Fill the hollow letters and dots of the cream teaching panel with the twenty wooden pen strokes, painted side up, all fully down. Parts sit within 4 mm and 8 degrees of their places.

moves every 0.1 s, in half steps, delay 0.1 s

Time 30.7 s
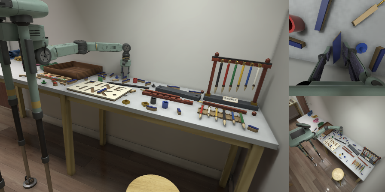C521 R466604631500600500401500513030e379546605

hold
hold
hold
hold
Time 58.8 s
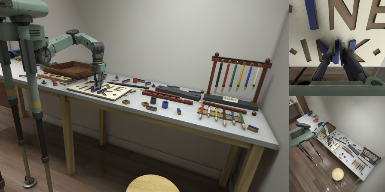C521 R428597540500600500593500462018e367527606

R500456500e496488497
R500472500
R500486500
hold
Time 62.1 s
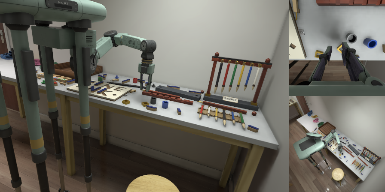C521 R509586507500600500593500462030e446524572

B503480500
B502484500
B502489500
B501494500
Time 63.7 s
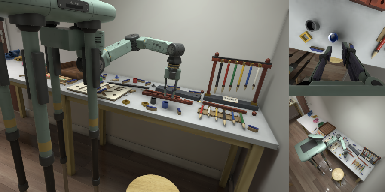C521 R545586487499600500599501488030e485525554

R556526464500482498500
R530538482498490498500
R511536494498494498500
R504524499
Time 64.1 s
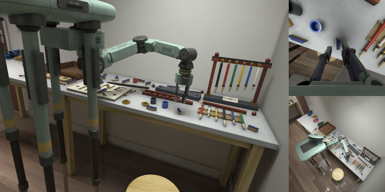C521 R557591479499600500600501502030e496527545

R500516500500500498500
hold
R500504500
R500502500
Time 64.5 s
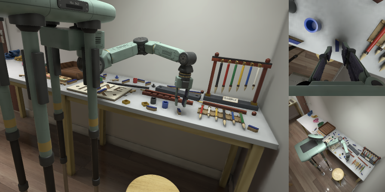C521 R558595478500600500600500503030e497529545

hold
hold
hold
R502510500
R502522502
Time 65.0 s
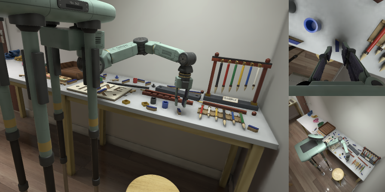C521 R558595478500600500600500503030e497529545

R502532502
R500534500
R500530500
R500524500
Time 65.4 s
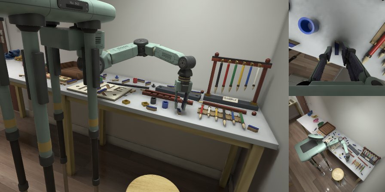C521 R558601479500600500600500503030e497532545

hold
hold
R500500500
R500500500500500500470
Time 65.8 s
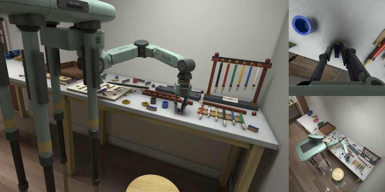C521 R558604479500600500600500503030e498533546

hold
hold
hold
hold
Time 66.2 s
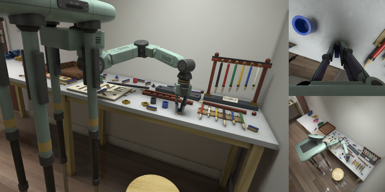C521 R558604479500600500600500503014e498533546

hold
hold
hold
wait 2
R500488500
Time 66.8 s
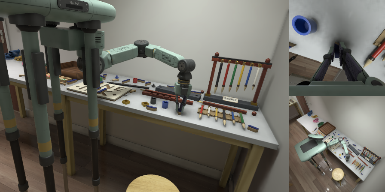C521 R558604479500600500600500503013e498533546

R500470500
R498442502500506500500
R495424505500516500500
R482420517500526500500
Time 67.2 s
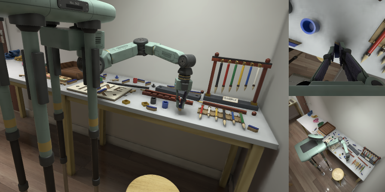C521 R557596479500600500600500499013e497530545

R467432532500534500500
R452454547500538500500e450492543
R439474557500540502500e440504553
R434492562500540502500e436514556
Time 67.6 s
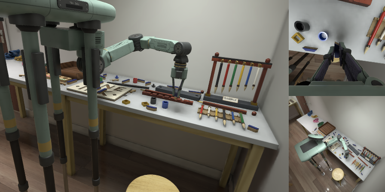C521 R550583486501600500597499475013e489525551

R434498564502540502500
R434500564502540502500
R434502562500540502500
R434502562500540500500
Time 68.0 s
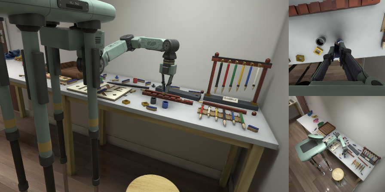C521 R536583499500600500585500448013e474527562

R436502563500538500500
R436500563502538502500
R437500561502538502500e420532531
R434500562502540502500
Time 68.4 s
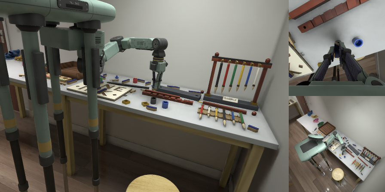C521 R522583512500600500567500426013e456531571

R434500564500540502500
R436500563500540502500e400498510
R437502561500540500500e397496504
R435500560502538500500e396494497
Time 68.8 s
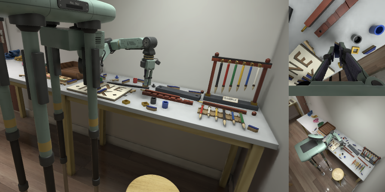C521 R508583526500600500543500410013e436537575

R434500562500538500500e396494489
R434500562500540502500e399500486
R437500561502540502500e402496480
R436500563502540500500e407504475
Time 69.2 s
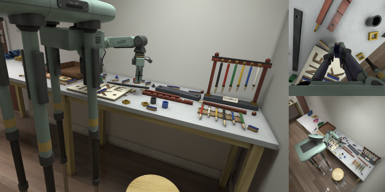C521 R494583538500600499516499401013e414536573

R434500564502540500500e407496467
R436502563500540502500e413500466
R437506561500540502500e418494461
R441522558500538500500e426500461
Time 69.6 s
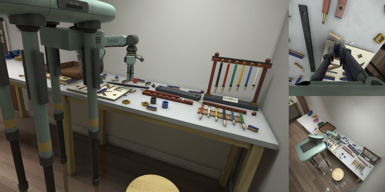C521 R481583552500600500487500401013e394536567

R449538549502536500500e441520470
R467552530502528500500e465532483
R487558512502518500500e487532495
R498546502e496526501
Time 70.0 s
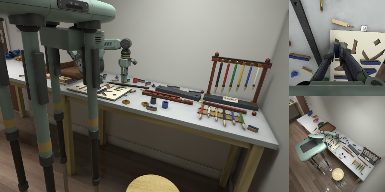C521 R471592560500600500465500406013e382540560

R500528500500502500500
R500518500
R500510500
R500506500
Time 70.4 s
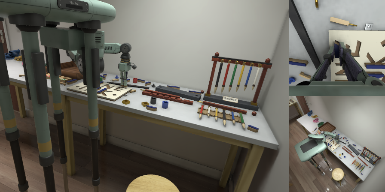C521 R471598560500600500463500407013e381544561

hold
hold
hold
R500504498
R501508496500502500500
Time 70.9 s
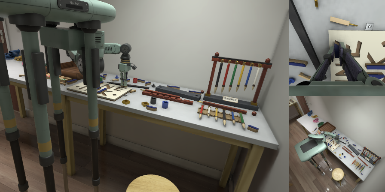C521 R471598560500600500463500407013e381545561

R500508498
R500508500
R500508500
R500508500
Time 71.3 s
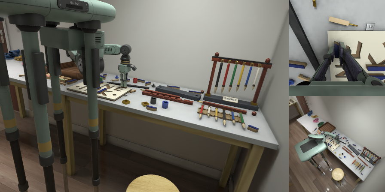C521 R471600560500600500462500407013e381545561

R500508500
R500510500
R500508500
R500504500
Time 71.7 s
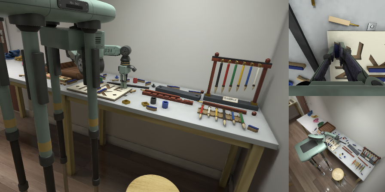C521 R471602560500600500462500407013e381546561

R500502500
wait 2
R500502500500500500510
R500502500500500500506
hold
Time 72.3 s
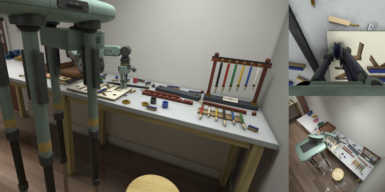C521 R471602560500600500462500407013e381547561

hold
R500492500
R500480500
R506458501500498500500
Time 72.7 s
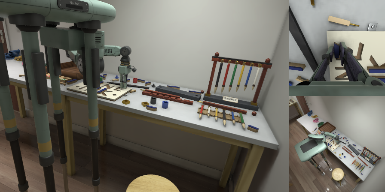C521 R471602560500600500462500407019e381547561

R513436505500496500500
R538430512500494500519
R572444519500492500500
R597466526500490502500
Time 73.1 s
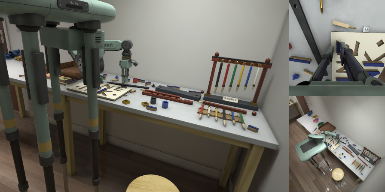C521 R475591561500600500465500406020e385540562

R606486530500490500500
R610496530500490498500
R610500530500490498500
R608502530500492500500
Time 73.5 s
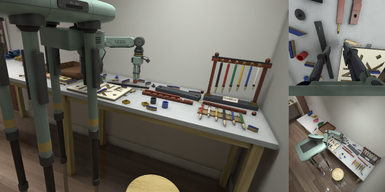C521 R496586567500600500471500404038e407534571

R608502532502492498500
R610502532502490498500
R610502532502490498500
R608502530502490498500
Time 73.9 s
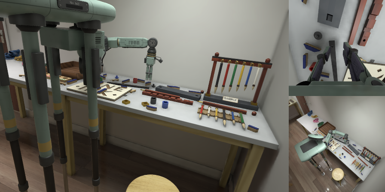C521 R519586574499600499478499402038e430533575

R610502532502490498500
R608502532502492498500
R608502532500492498500
R606504530500490498500
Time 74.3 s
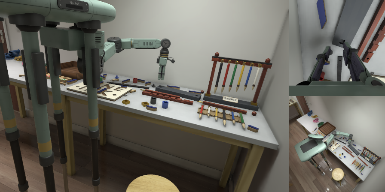C521 R542586580499600500485499401038e453534572

R602508531502490498500
R589518526504492499500
R560536518
R530542512502498498500
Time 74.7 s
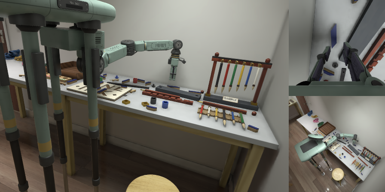C521 R563587586499600499491499400038e477536563

R511538508
R501524504
R500514500
hold
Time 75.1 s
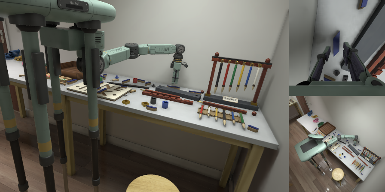C521 R567594587500600500492500400038e481540561

R500502502
R498502502
hold
R500500500
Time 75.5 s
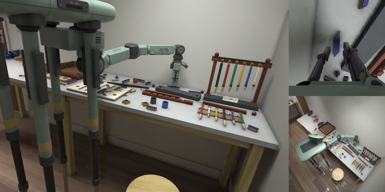C521 R567595587500600500492500400038e481540562

hold
hold
R500510502
R498522502
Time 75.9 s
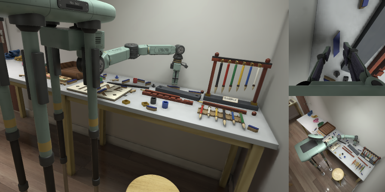C521 R567595587500600500492500400038e481540562

R498534502
R500536502
R500534500
R500524500
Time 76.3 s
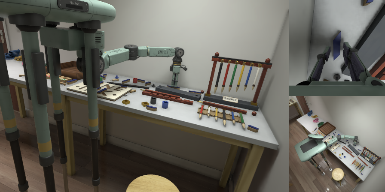C521 R567601588500600500492500400038e480543562

R500512500
hold
hold
R500500500500500500462
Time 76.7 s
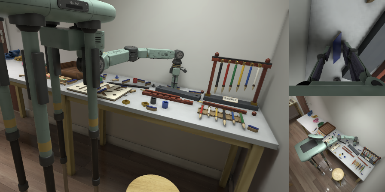C521 R567604588500600500492500400038e480545563

hold
hold
hold
hold
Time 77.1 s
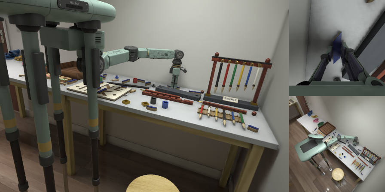C521 R567604588500600500492500400022e480545563

hold
hold
hold
R500486500
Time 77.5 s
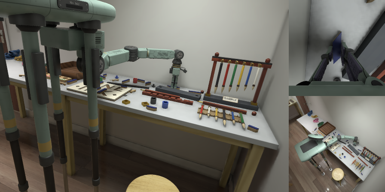C521 R567604588500600500492500400021e480545563

R500470500
R498440500500504500500
R490418498500510500500
R465416493500518500500
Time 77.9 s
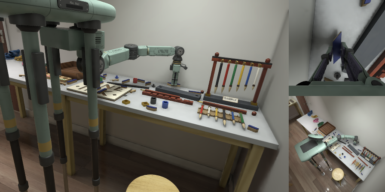C521 R567596588500600500490500401021e480542562

R435428487500524500500
R409456484500526500500
R394480479498528502500
R384496477498528502500e382500539
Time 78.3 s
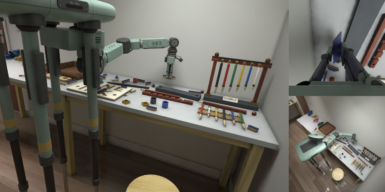C521 R552583585501600501473502404021e466533568

R386500477498528502500
R384502477498528502500
R386502477497528504500
R386502477497528504500
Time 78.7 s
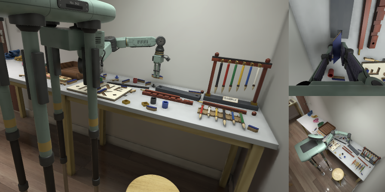C521 R528583580501600501454501411021e441533574

R388502477498528502500
R384502477500528502500
R384502477500528502500
R386502477498528502500
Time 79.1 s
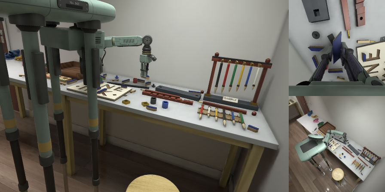C521 R505583575500600501437501422021e418534574

R386502477498528502500
R386500477498528502500e387494455
R388502477498528502500e391490445
R386500477498528502500
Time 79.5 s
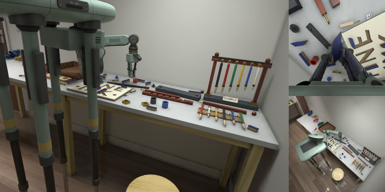C521 R481583570501600501423501436021e394535567

R386502477500528502500e395518434
R388502477500528502500e396498418
R388506477500528502500e400502408
R394520479498528502500e410526410
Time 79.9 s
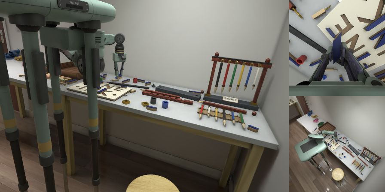C521 R458583565500600501412501453021e372536552

R408540481498526502500e422530413
R443556488498518500500e452512435
R475562495500512500500e478510467
R494548499
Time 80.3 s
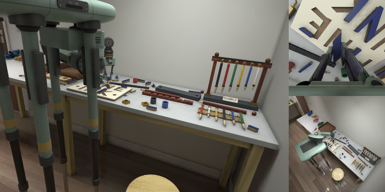C521 R442592562501600500405501468021e356541534

R500532500
R500516500
R500510500
hold
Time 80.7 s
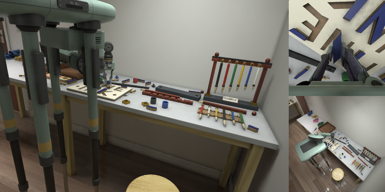C521 R441598562500600500405500469021e355543533

R502502500
hold
hold
hold
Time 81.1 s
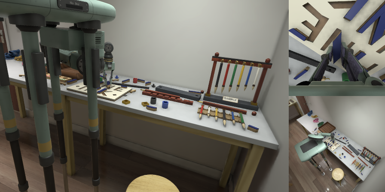C521 R442599562500600500405501469021e355543533

R498502500
R498506500
R500508500
R500508500
R500506500
